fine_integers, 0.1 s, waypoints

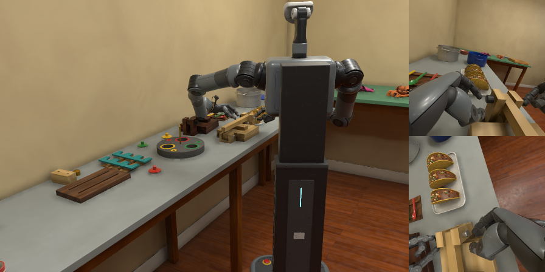R 520 157 92, 9 90 -44, 40 -43 -81, 7, tips 17 32 123, 25 68 127, 6 44 75, -13 40 67. L 594 294 78, -15 -77 -63, -96 27 -11, 10, tips 17 -28 123, 25 -65 125, 6 -44 75, -13 -40 67. Base. Camera -1693 233 712, 94 10 -31, 10 -99 -4
51969,15719,9156,-20063,-3621,-3498,737,1683,3212,12337,2536,6808,12717,560,4391,7506,-1313,4048,6658,59368,29398,7813,13834,-19338,7851,1036,1678,-2753,12346,2510,-6474,12540,560,-4403,7503,-1311,-4036,6685,0,0,0

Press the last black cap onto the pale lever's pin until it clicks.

51931,15622,9157,-20052,-3642,-3489,459,1666,3172,12302,2448,6186,12495,560,4403,7455,-1321,4059,6718,60194,29019,8038,13752,-19461,7726,1527,1681,-2365,12341,2571,-6865,12544,560,-4393,7573,-1308,-3988,6734,-5,0,3
